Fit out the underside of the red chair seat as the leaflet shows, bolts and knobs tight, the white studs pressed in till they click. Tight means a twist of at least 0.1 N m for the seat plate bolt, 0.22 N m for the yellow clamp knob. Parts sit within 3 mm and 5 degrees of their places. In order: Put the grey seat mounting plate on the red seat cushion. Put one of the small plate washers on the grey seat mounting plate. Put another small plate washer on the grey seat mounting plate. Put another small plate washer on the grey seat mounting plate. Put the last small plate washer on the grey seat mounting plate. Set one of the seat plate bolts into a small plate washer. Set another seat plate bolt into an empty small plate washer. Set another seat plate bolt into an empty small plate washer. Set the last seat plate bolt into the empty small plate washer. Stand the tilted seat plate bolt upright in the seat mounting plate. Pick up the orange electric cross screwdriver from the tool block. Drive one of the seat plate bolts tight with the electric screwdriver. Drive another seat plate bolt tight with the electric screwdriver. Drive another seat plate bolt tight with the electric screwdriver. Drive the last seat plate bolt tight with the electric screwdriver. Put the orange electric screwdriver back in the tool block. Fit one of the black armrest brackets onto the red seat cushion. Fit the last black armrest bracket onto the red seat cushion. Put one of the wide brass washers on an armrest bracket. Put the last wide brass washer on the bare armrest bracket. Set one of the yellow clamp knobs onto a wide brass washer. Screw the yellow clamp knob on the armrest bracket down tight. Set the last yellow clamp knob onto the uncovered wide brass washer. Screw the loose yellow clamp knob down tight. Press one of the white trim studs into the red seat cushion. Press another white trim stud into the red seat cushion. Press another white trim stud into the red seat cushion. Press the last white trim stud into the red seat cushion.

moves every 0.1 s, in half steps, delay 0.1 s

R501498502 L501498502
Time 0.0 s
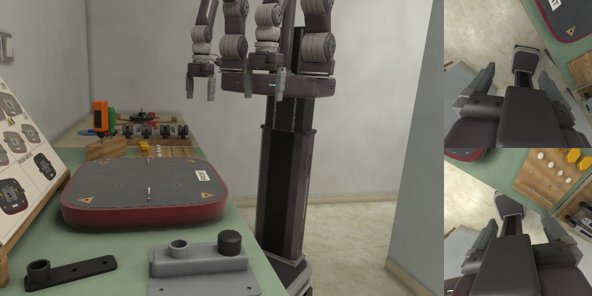C514 R479530565500600499420500560094e496411596 L530521499500600499421500561094e559411534

B501502498
B505507494
B510515489
B515523483
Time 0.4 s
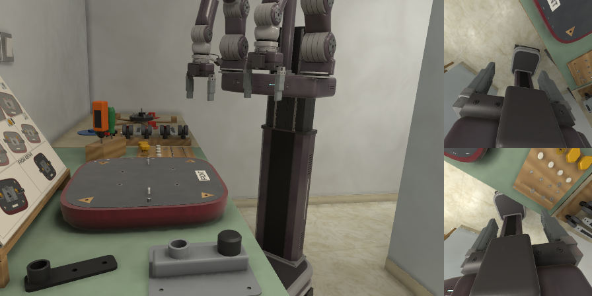C514 R479530564500600499421501562094e497411593 L529520497500600499422501562094e559411530

B520530478
B525536473
B529541469
B532545465
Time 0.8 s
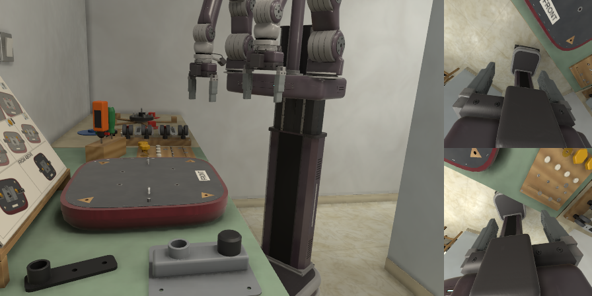C514 R482530552500600499426500568094e501411581 L526521481500600499427500568094e559411513

B536550461
B539554458
B540556457
B540556457
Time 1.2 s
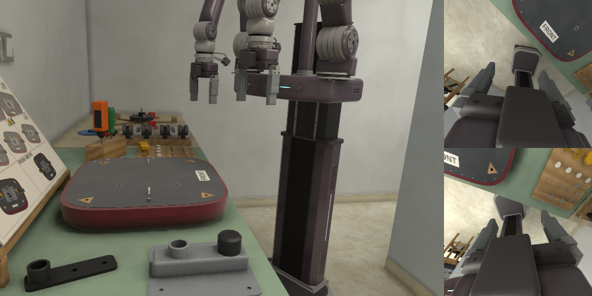C514 R483530535500600499435500576094e506411561 L519521459500600499436500576094e555411487

B541557456
B541556456
B539555457
B538553459
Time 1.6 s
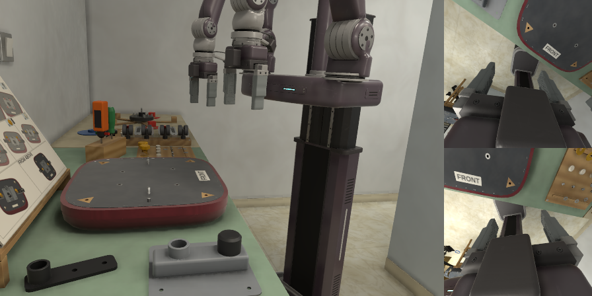C514 R483530519500600500444500583094e508411545 L509521439500600500445500583094e549411466

B535549462
B531544466
B527539470
B523533474
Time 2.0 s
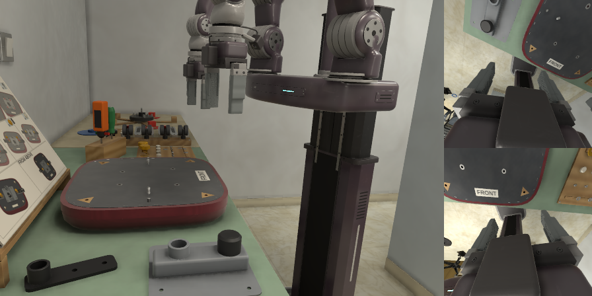C514 R480530503500600500454500589094e509411525 L498521420500600500454500589094e541411442

B519528479
B514521484
B509513490
B504505496
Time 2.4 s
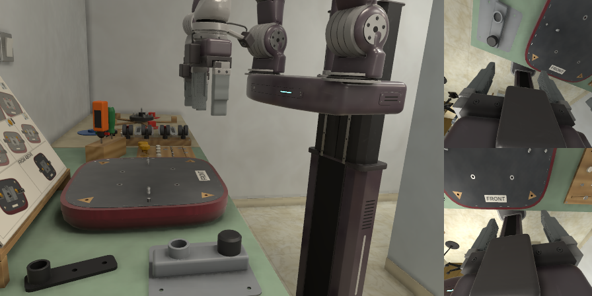C514 R479530495500600500459500591094e509411515 L491521412500600500460500592094e535411430

hold
hold
hold
hold
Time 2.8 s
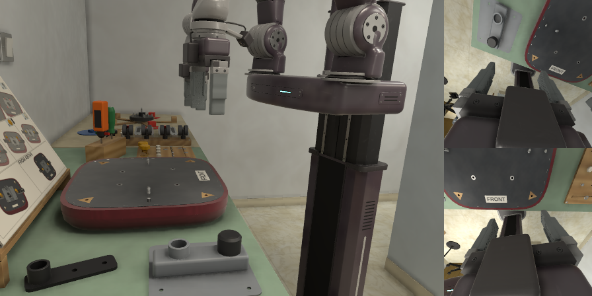C514 R479530495500600499460500591094e508411513 L491521413499600499460500592094e534411428

hold
R495498516 L503516488500502500500
R489496539 L504534479500504500480
R481494563 L504554466500508500500
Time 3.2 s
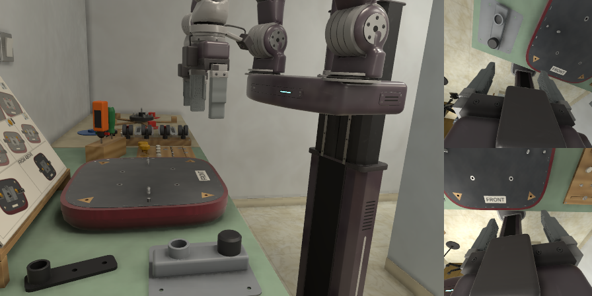C514 R477530499500600499460500591094e508411515 L491525409500600500461500592083e531413426

R473492582 L506572455498510501500
R466490597 L507588444498512501500
R464490604 L506594439498514501500
R463490609 L507598437498514501500
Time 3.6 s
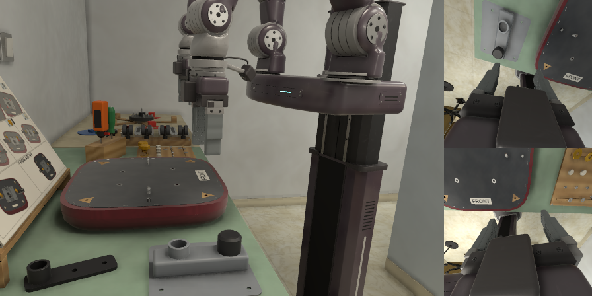C514 R471528515500600499459501591094e506410522 L492540400500600500468500595074e525421419

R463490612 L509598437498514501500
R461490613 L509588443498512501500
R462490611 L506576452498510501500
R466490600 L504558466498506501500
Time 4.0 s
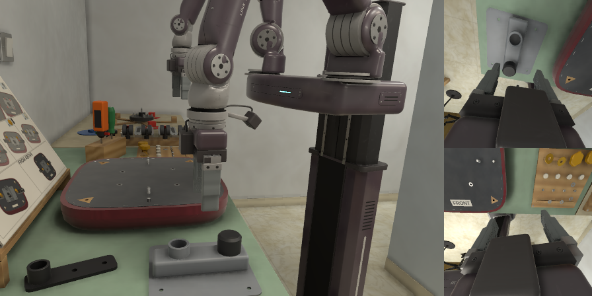C514 R461526542500600499459501591094e501411535 L493562386500600500478500598074e517442403

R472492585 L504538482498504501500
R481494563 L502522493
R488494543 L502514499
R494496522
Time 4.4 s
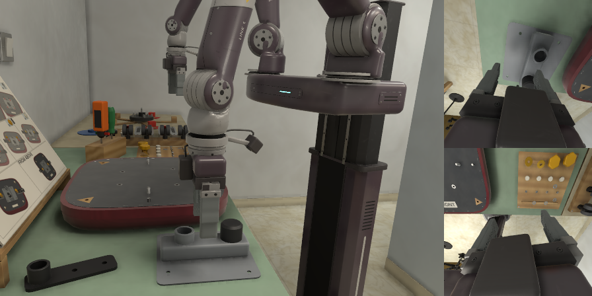C514 R456525556500600499459500591094e499413542 L493569384500600500480500598074e516448401

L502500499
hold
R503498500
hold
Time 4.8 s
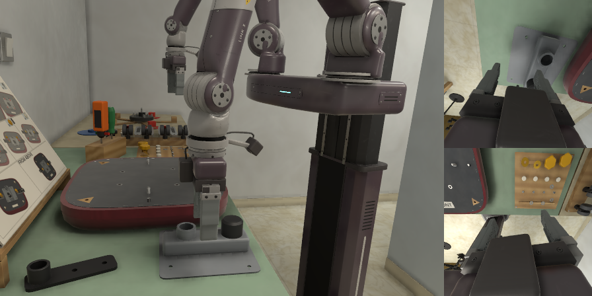C514 R456525557499600500460500591094e498413542 L493569383500600500480500598074e516448401

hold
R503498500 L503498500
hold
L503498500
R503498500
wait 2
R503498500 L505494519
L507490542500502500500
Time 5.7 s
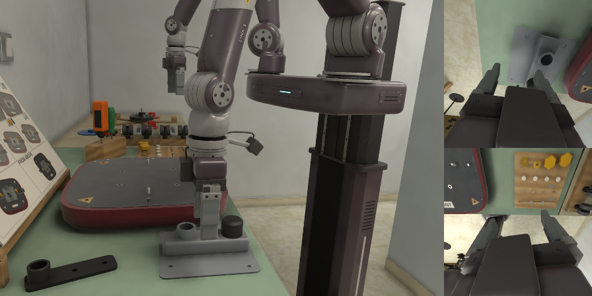C514 R456525557499600500460500591094e499413542 L493569384500600500480500598074e516447401

L509486561
L510486571500502500500
L507494558
L507504538
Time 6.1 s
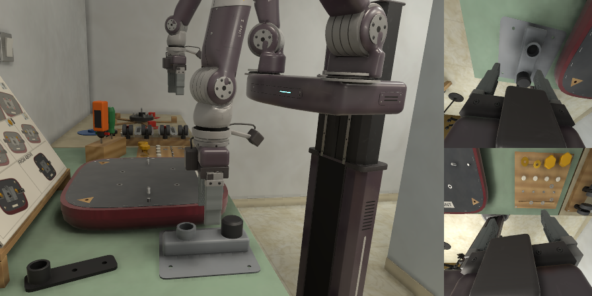C514 R456525557499600500460500591094e499413542 L495566397500600499481501598074e514443409

L505510516503502500500
L502510503
L502506499
hold
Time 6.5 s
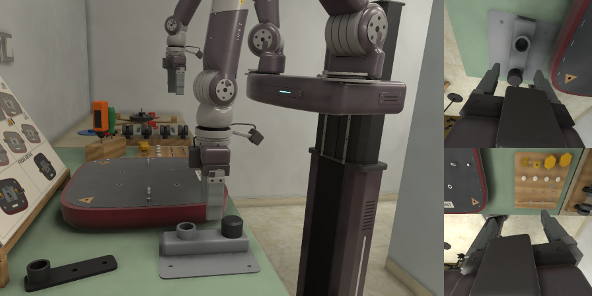C514 R456525557499600500460500591094e499413542 L495568400500600500482500598074e513444410

hold
L501520502
L501544502
L503562500
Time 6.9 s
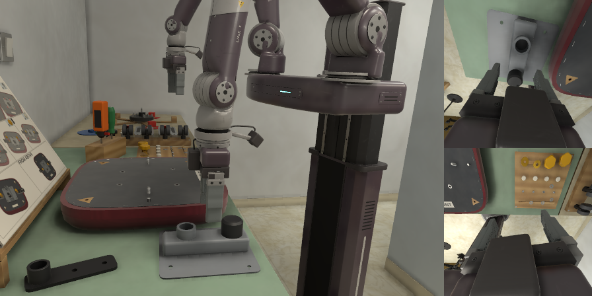C514 R456525557499600500460500591094e499413542 L495570400499600500482500598074e512446410

L502570499
L502560499
L503544500498500501500
L503522500
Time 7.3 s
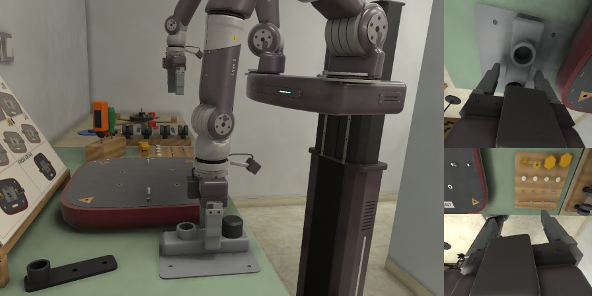C514 R456525557499600500460500591094e499413542 L495585400500600501482499598074e508461407

hold
hold
L501498502500500500460
L500498500500500500460
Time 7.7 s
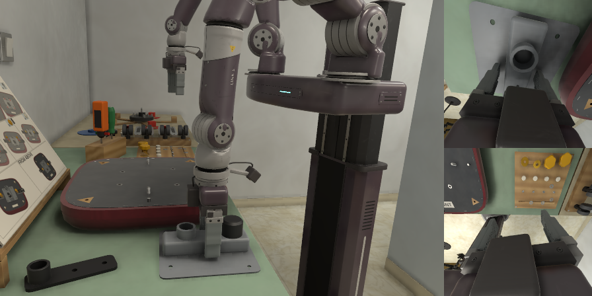C514 R456525557499600500460500591094e499413542 L495587400500600500482500598066e508461407

L502498499500500500460
L502498499500500500490
L502498499500500500490
L502498499500500500490
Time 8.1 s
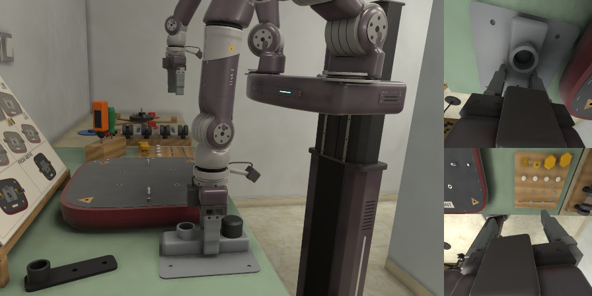C514 R456525557499600500460500591094e499413542 L495587400500600500482500598050e508461407

hold
hold
hold
hold
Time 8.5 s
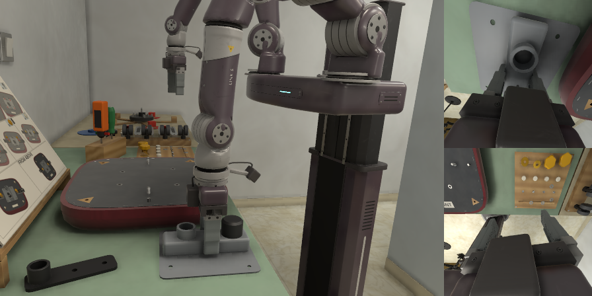C514 R456525557499600500460500591094e499413542 L495587400500600500482500598050e508461407

L501478502
L501456502
L502424499
L501396502
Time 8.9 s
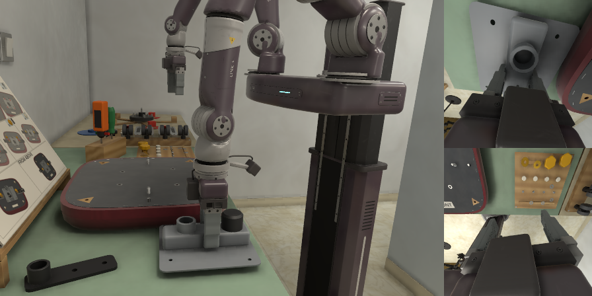C514 R456525557500600500459500591094e499413542 L495580400501600499482501598050e509454409

L494384515
L489392531
L482426565504504502500
L468456593507498502490
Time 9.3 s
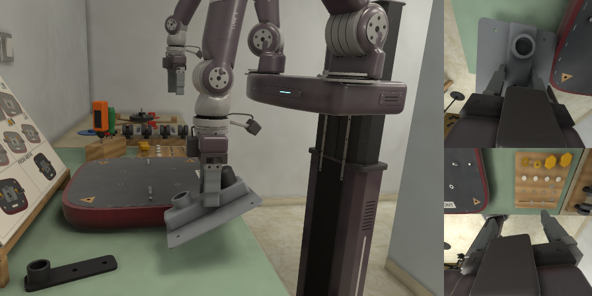C514 R456525556499600500459499591094e499413542 L493561403500600497483503598053e514440414

L461480606507496502490
R499500506500500500500 L456490610507496502490
R501500504 L455494611
L455496611505500504500
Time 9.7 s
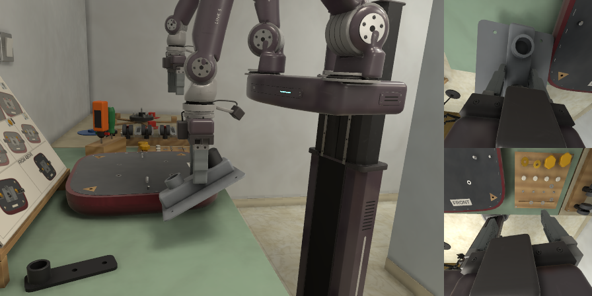C514 R456525557499600501460499591094e499413542 L486559424501600498479502598052e510436428

L456496610
L457498612507500502500
L451500614509496505490
L452510618509496505460
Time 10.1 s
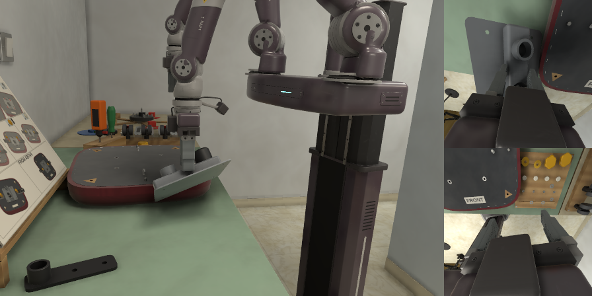C514 R457524556499600501460499591094e499413542 L477559445500600496481504598042e507438445

L468516596510500503460
L486508547508500501460
L501502507506500501460
L505500496504502502460
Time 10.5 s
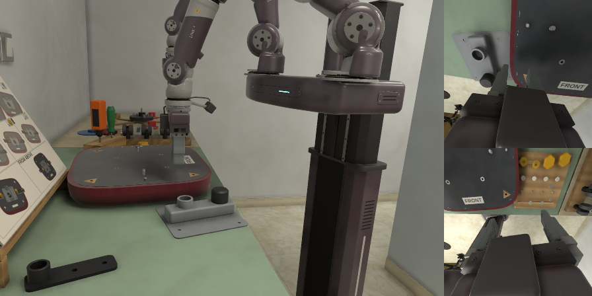C514 R456525557499600500460499591094e499413542 L471561461500600500479500598010e505443455

hold
L501498502500500500500
L501498502
hold
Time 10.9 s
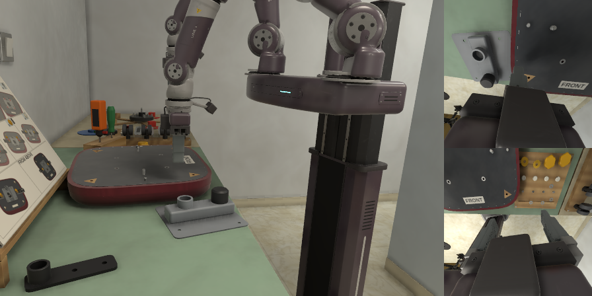C514 R456525557499600500460499591094e499413542 L471561461500600500479500598000e505443455

hold
L515500483500496500540
L530504467500490500540
L547508446500484500540
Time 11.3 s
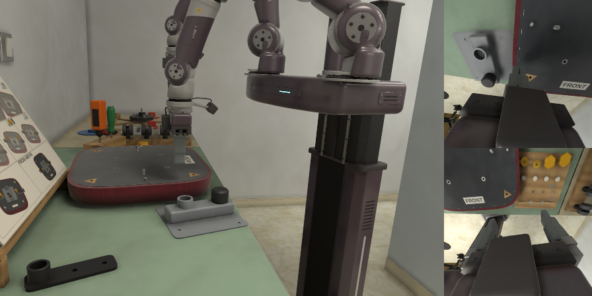C514 R456525557499600500460499591094e499413542 L474562458500600500476500597033e505442453

L558512432500478500540
L563512428500476500500
L561512432498478501500
L545514450498484501500
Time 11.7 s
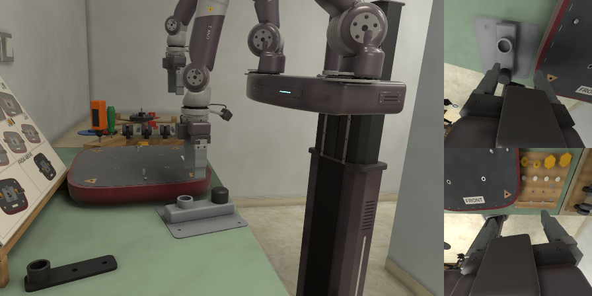C514 R456525557499600500460499591094e499413542 L486565443499600500460499592073e507441443

L527516469500492500500
L513516487
L505512496
hold
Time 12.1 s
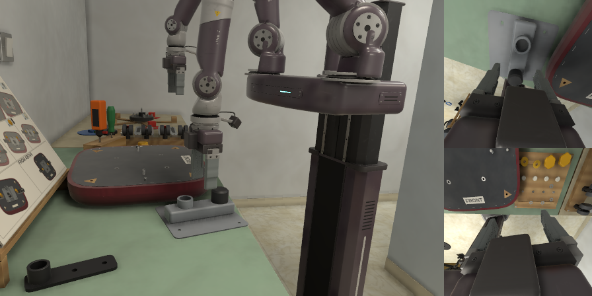C514 R456525557499600500460499591094e499413542 L489568439499600500457499590073e506443440

hold
hold
hold
L502500499
hold
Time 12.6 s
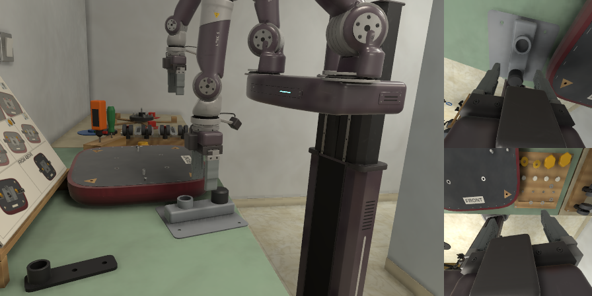C514 R456525557499600500460499591094e499413542 L489568439499600500457499590073e506443440

L503498498
L503498498
hold
hold
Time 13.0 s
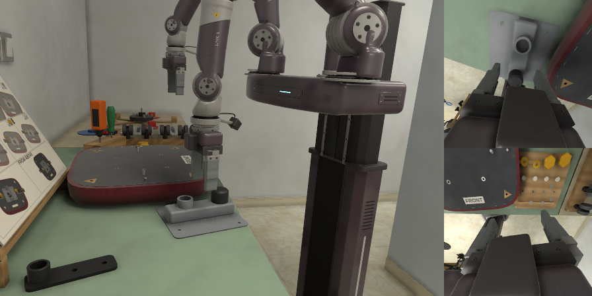C514 R456525557499600500460499591094e499413542 L489569439499600500457499590073e506443440

L503520500
L503542500500498500500
L500560500
L500570500
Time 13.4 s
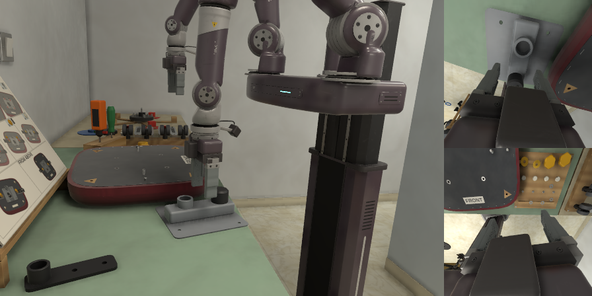C514 R456525557499600500460499591094e499413542 L489577439500600500456500590073e503451440

L503562500
L503544500
L503522500
hold
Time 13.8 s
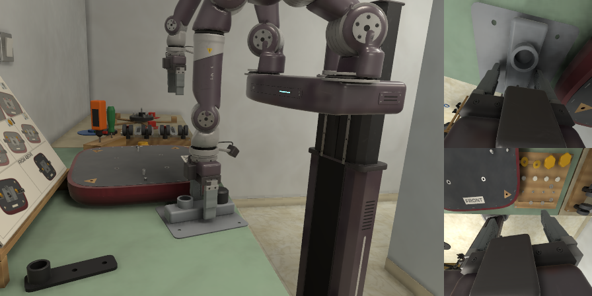C514 R456525557499600501460499591094e499413542 L489587439500600500456500590073e500460440

hold
hold
L502498499500500500460
L502498499500500500460
